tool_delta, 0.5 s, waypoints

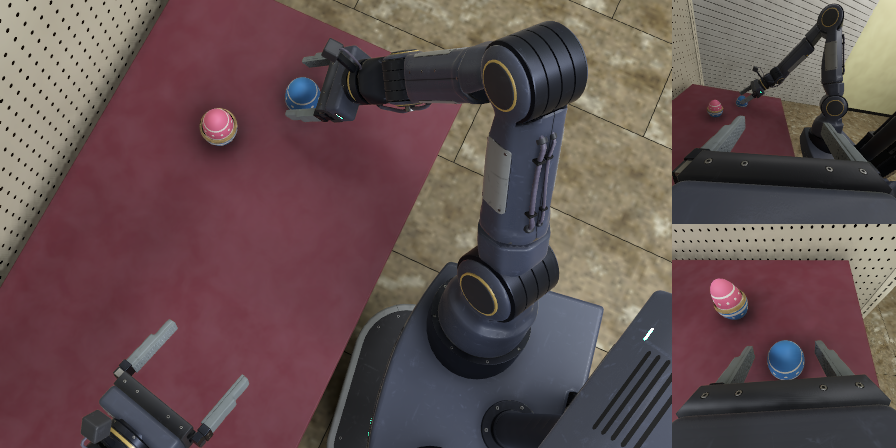R -58 1218 515, -72 66 21, 28 -1 96, 87. L -168 985 57, 61 23 76, 79 -18 -58, 110. Camera 2116, 0 97 23, 100 0 0

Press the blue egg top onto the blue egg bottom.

R485501513500500500491 L500500500500500500500
